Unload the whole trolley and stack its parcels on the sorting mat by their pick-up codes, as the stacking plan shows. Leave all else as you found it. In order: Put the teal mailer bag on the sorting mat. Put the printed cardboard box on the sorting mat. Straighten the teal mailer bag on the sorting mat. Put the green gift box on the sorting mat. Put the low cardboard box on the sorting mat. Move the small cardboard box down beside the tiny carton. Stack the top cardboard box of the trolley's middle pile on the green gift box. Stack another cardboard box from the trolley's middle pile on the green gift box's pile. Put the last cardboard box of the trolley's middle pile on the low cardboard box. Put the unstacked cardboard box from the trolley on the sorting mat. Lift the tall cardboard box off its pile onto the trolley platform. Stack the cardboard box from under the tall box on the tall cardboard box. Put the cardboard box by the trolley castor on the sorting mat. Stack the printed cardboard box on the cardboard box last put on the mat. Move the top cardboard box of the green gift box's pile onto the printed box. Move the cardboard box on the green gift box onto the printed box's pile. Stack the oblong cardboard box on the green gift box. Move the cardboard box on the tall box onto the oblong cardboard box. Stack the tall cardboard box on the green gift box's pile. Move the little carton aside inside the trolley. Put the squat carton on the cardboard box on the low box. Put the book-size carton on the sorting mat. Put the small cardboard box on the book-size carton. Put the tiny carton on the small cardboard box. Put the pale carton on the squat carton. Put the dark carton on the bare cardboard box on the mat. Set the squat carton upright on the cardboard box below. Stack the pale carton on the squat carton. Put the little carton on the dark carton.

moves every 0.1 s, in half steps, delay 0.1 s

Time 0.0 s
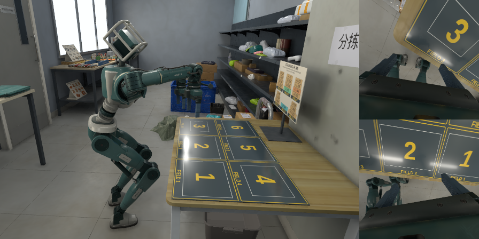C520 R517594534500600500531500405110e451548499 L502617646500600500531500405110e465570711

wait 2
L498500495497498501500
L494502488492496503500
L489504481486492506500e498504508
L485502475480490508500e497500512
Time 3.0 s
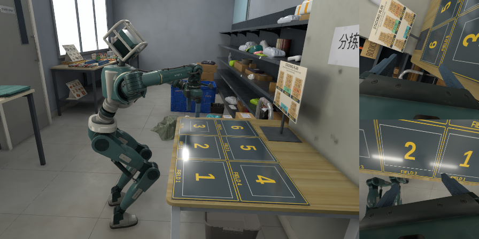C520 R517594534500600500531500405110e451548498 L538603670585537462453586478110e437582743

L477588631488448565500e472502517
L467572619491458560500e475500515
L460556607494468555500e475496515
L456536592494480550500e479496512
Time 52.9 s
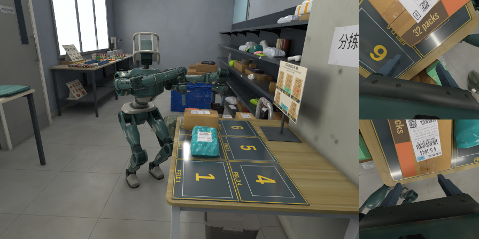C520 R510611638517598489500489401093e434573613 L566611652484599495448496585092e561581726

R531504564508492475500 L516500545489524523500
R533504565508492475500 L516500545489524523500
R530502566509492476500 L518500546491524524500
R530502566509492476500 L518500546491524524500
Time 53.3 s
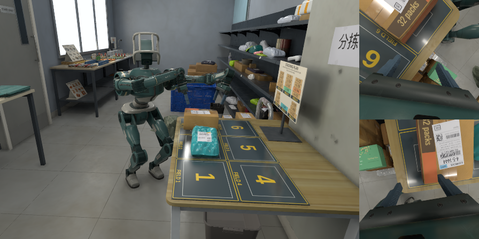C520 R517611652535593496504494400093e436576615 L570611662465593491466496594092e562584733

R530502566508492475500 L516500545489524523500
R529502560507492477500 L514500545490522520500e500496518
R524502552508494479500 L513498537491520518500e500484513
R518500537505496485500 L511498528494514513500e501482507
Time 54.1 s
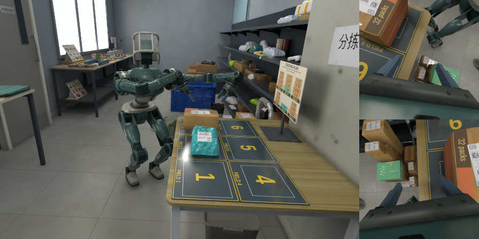C520 R526612670557582506511500401093e440581617 L575611676443582494490500599092e562582738

hold
hold
B504496497
B511490491
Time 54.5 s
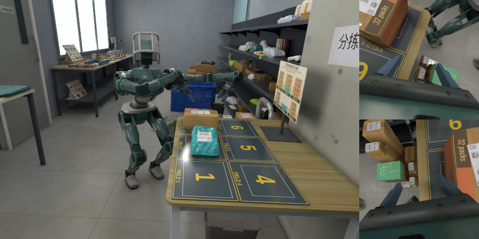C520 R526612670557582506511500401093e440581617 L575611675443582494490500599092e562582738

B519482483
B525475477
B530470474
B533468471
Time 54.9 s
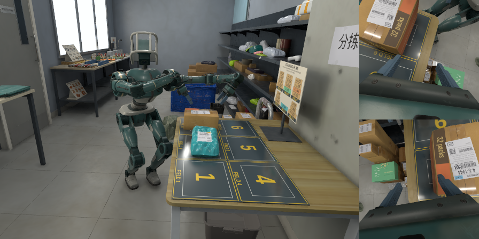C520 R520612650557582502504500400093e431581602 L569611651443582498496500600092e560582714

B534467470
B533467470
B530469472
B526474476
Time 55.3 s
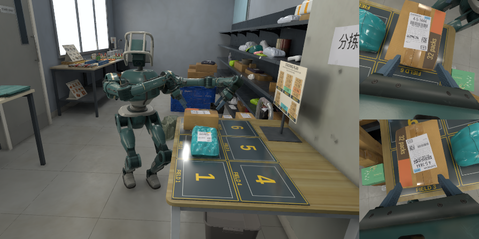C520 R510612625557582498496500400093e420581587 L559611623443582502504500600092e557582690

B520480482
B514487488
B507494494
B506498499
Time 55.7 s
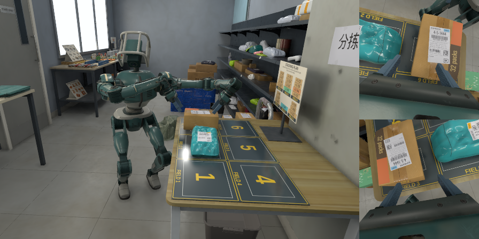C520 R503612610557582495491500400093e409581574 L552611605443582505509500600092e552582669

B515497501
B529493501
B542489500
B551487500
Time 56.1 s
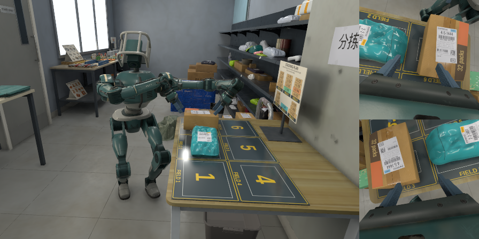C520 R505612601557582495491500400093e410581568 L554611597443582505509500600092e553582663

B556486501
B560485501
B559485501
B555486500
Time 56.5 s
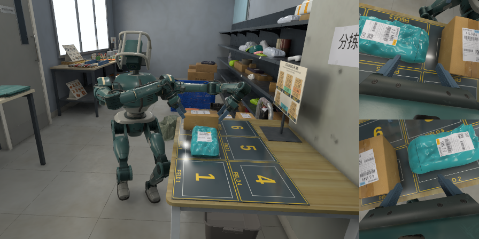C520 R509612576557582495491500400093e414581543 L558611571443582505509500600092e557582638

B547488500
B537491501
B526494501
B513497500
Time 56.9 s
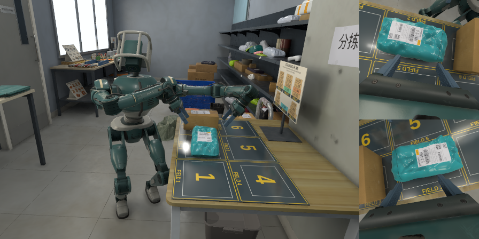C520 R513612555557582495492500400093e418581519 L562611550443582505509500600092e561582614

hold
hold
hold
hold
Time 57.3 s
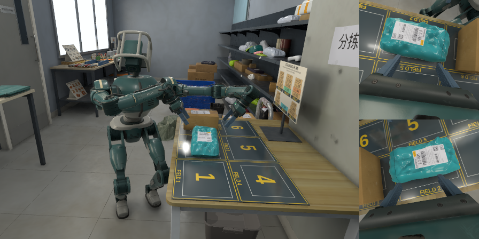C520 R513612554557582495492500400093e418581518 L562611550443582505509500600092e561582614

hold
R500512496 L500514496
R498528490 L497530492
R496546485 L497548488
R497560483 L496562485
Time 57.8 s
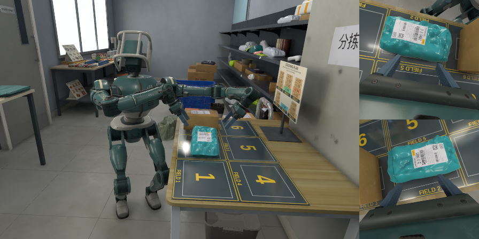C520 R512616553557582495491500400093e417585517 L561615549443582505509500600092e561584613

R496570485 L497572488
R497572488 L498574490
R499564493 L498566495
R499556497 L499556497
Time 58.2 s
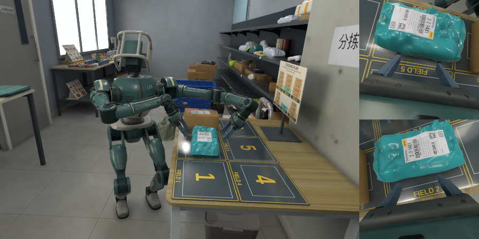C520 R512631550557582495492500400093e414594516 L561631546443582505509500600092e560590611

R498544499 L500544500e500506500
R500534500 L500534500e499502502
R500526500 L502526501e499508502
R500522500 L502524501
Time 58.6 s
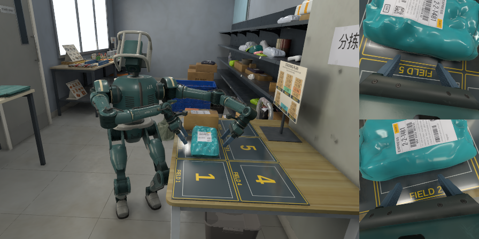C520 R512640550557582495492500400093e414598517 L561640546443582505509500600092e560592611

R498518499 L500516500
R501510498 L498510499
R510504498 L491504500
R518502500 L482500500
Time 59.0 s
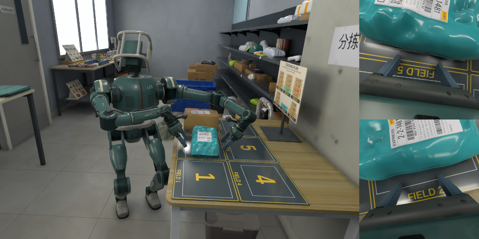C520 R512643549557582495491500400093e414600517 L560643546443582505509500600092e560593611

R522500500e516494508 L479500503
R522498500e516494508 L479500503
R523500498e516496508 L479500501
R522500500 L478500500
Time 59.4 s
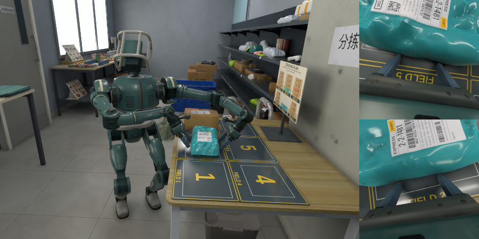C520 R516643549557582495491500400093e417599518 L556643546443582505508500600092e561593614

R521498499 L478500500
R521498499501498498497 L477500502
R521498499501498498496 L479500501
R519498498 L479500501
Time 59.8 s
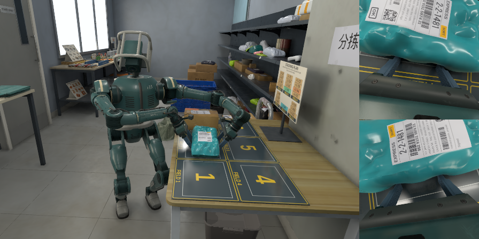C520 R520644549556582495492500400091e420599520 L552643547443582504508500600092e561593616

R513496500499500497503
hold
hold
hold
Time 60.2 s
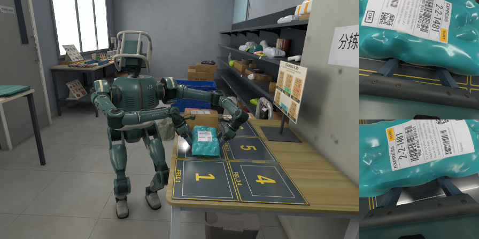C520 R522644549556583495492500400092e422599521 L551643547443582504508500600092e561593617

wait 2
R506490501501500498493 L492494498499500502493
R506482501 L492486498
R506474501499500497493 L494476499
R504472502 L494470499502502501493
R504472500499498497493 L494470499
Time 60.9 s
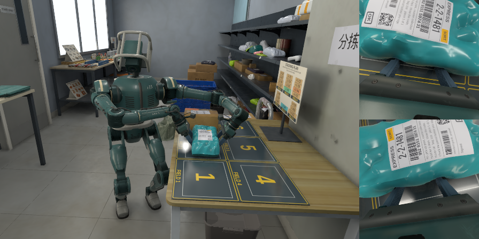C520 R522641549556583495492500400081e422597521 L551641547444582504508500600085e561593617

R505474498 L494476499499500502493
R504482500501500498493 L494486499
L494494499501500503493
R503498499501500498493
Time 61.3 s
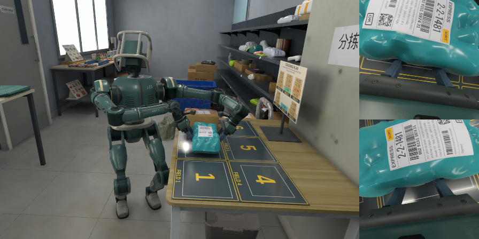C520 R522636549556583496492500400069e422595521 L550636547444583504508500600069e562591617

R503498499 L496498500499502502493
R504498500499500497493
L496500500499500502493
R504498502501500498494
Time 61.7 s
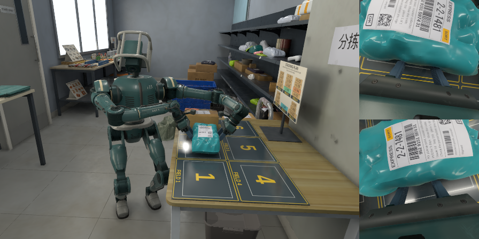C520 R522636549556582495492500400057e422595521 L550636547444583504508500600057e562591617

L494500499501500503496
R503498499
hold
hold
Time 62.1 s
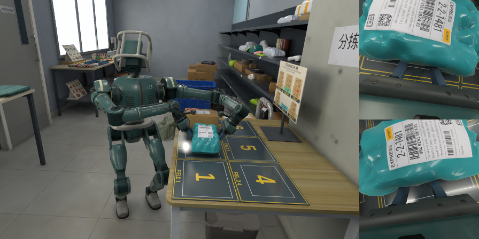C520 R522636549556583496492500400052e422595521 L550636547443582504508500600053e562591617

hold
R500496500 L492498498
R497496496499498497500 L489496499500498500500
R494502495499496497500 L486500498
R492508494501496498500 L483508498499496502500
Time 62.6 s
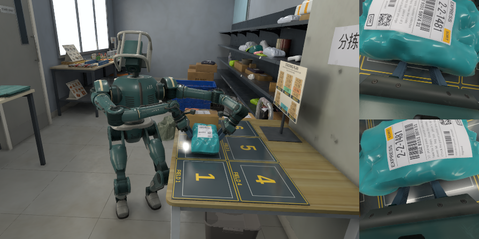C520 R521636548557582496493500400052e421595520 L549636547444583504506500600053e562591618

R492518494501496498500 L484520497
R495524497 L487526498501498503500
R498524499498498499500 L490526497
R502520501 L494522499
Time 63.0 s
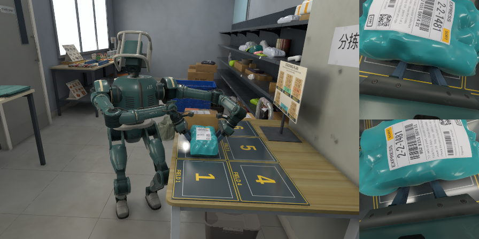C520 R519639547557582497495500400052e419598519 L548639546443582503504500600053e562593618

R503514499 L494516499e499498502
R503510499501500498500 L496510500
L496504500
hold
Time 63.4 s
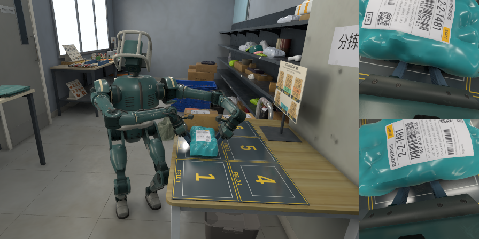C520 R519643547557582497495500400052e418599519 L547643546443582503504500600053e562593618

hold
hold
R493500501501500498540 L506500501499500502540
R479500501 L518500500
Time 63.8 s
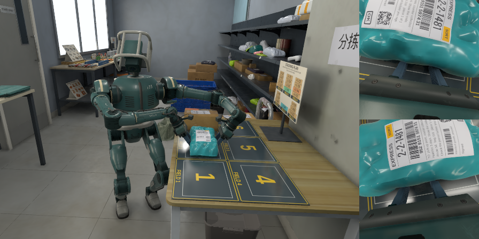C520 R518643547557582498495500400058e418599519 L548643546443582502504500600058e562593618

R469500500e474496485 L529500499
R461500503 L538500499
R462500501 L538500499
R469500500 L529498499
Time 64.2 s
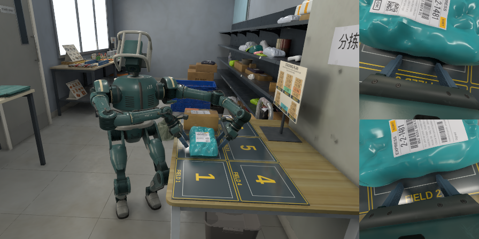C520 R512643548557582498495500400089e413599516 L555643546443582502504500600089e561593616

R482486500 L518486500
R493470501 L507468499
R495456506 L501446498
R489452513 L498430499
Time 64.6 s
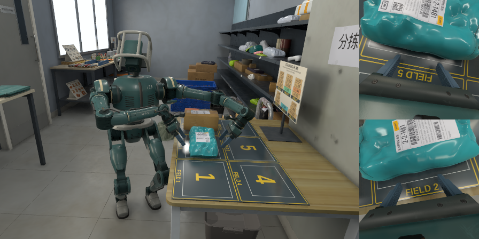C520 R508639548557582498495500400092e410598515 L558638546443582502504500600093e561592614

R481462526 L500422500
R467484540e500492500 L500420500e500468496
R455514556e495502497 L498422499e502466492
R449536564 L498428499
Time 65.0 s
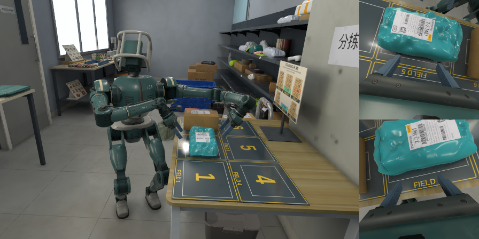C520 R501633557557582498495500400092e409594514 L558619546443582502504500600093e561585614

R449544564 L500438500
R453540560 L500446500
R465530545 L500460500
R477520529 L500474500
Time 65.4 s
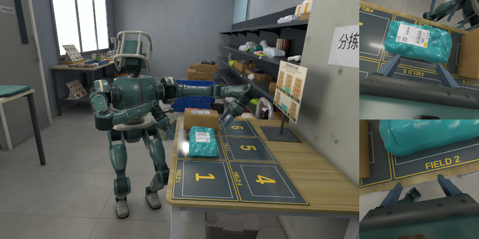C520 R492642569558582498495501400092e409600515 L558607546443582502504500600093e560581612

R489512514 L501486498
hold
hold
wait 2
B499500500
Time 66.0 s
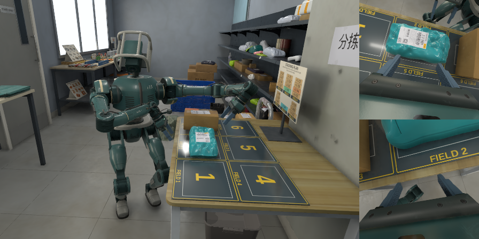C520 R490643571557582498495501400092e409601515 L558605546443582502504500600093e560580611

B492501499
B480501497
L498498504 B467502495
B455503493
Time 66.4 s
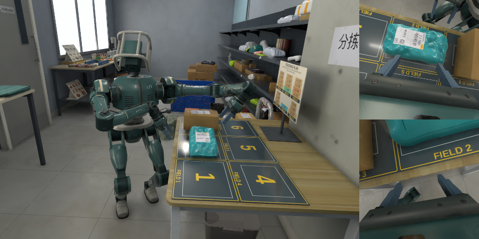C520 R488643576557582498495501400092e408601519 L556606550443582503505500600093e559580614

B446504491
B440504490
B438504490
L500500500 B441504491
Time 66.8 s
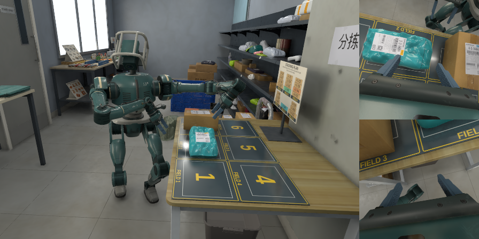C520 R478643600557582496492501400092e395601547 L544605573443582504508500600093e549580638

B446504491
B455503493
B465502494
B478501496
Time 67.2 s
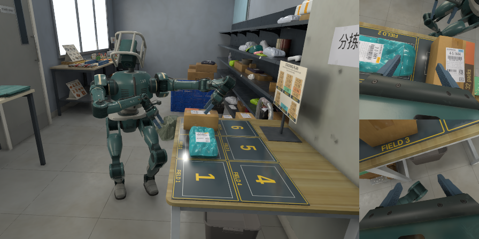C520 R471643619557582494489500401092e386601568 L536605590443582506510500599093e543580655

B491501499
B494504505
B487509514
B474516523
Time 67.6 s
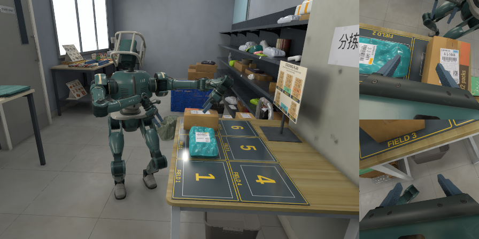C520 R472643624557582496491501400092e388601572 L538606596443582505509500600093e543580662

B463521532
B455526539
B449529544
B446531546
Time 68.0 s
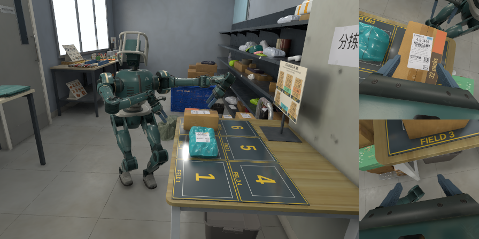C520 R480643653557582502502501400092e403601592 L549606633443582498497500600093e547580698

B445531547
B446530547
B450528544
B457525538
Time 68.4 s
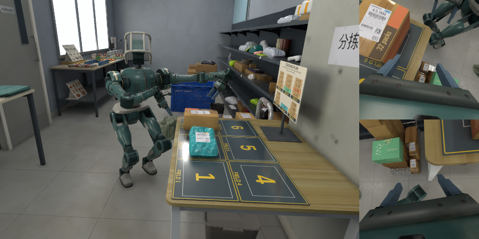C520 R486643690557582510516500401092e419601618 L557605679444582490483500599093e546580744

B465521531
B475515523
B485509514
B495504507
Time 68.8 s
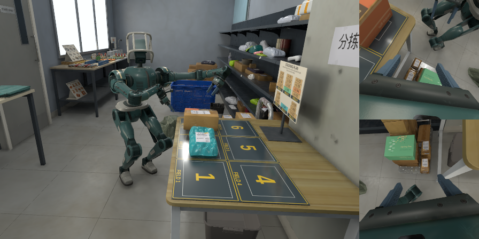C520 R487643709556582514524500403092e425601633 L559605704445582486476501597093e543580767

B500503507
B502507514
B501512524
B501518534
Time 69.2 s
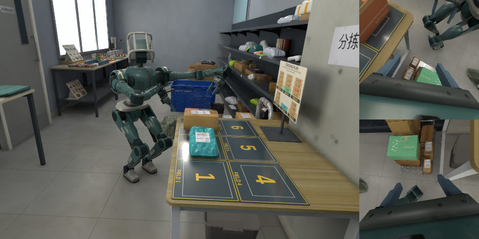C520 R490643712555582516527501404092e429601634 L561605709445582485473500596093e543580771

B501522543
B501526550
B501529556
B502532562
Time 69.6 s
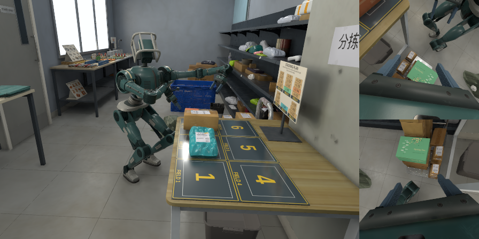C520 R502643732552582524542501409092e456601645 L573605741448582476458500591093e546580800

B502534566
B501536570
B501536572
R500498500498500499500 B501537573
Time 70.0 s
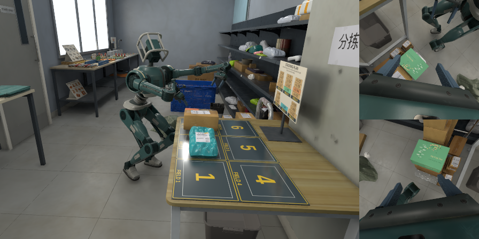C520 R513643761546582535560501420092e486601666 L581606784454582466440500580093e542580836

R500500500 B502537572
B502536571
B501534567
B501532564
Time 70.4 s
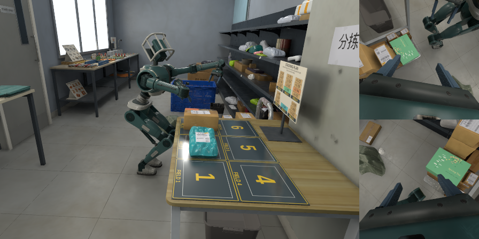C520 R518643788539582542574500433092e506601687 L580606824462582457426500567093e533580863

B502530559
B502527553
B501523544
B501518537
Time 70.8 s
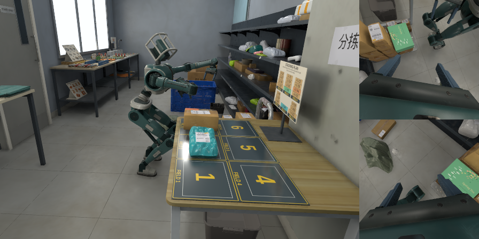C520 R518643813531582548584500446092e525601713 L573606859470582451415500553093e519580891

B501514528
B501510519
B501505509
hold
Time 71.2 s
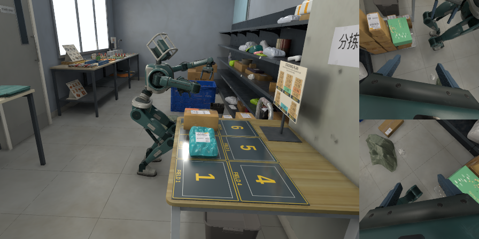C520 R516643825527582550588500453092e532601728 L568606875474582449411500547093e510580905

hold
hold
hold
R508508488497498501493 L497512492502496501493
